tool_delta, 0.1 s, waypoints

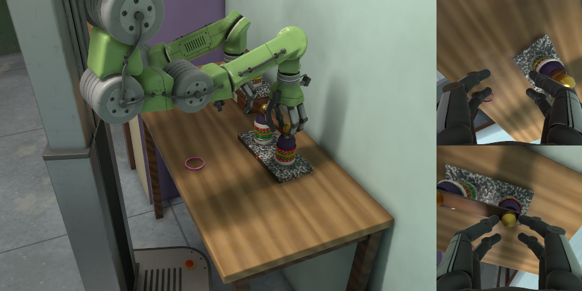R 176 669 1026, 0 100 0, 68 0 -73, 32, tips 19 -24 147, 18 24 146, -18 24 147, -18 -23 146. L 38 677 1171, 0 100 0, 97 0 -23, 65, tips 18 41 146, 18 -40 146, -18 -41 147, -18 40 147. Base. Camera 1617, -1 58 82, 100 2 0

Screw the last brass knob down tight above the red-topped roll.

R500500501500500499501i500500500m500500499r500500500 L500499500500499501501t500500500i500499500m500501500r500500500 B500500500
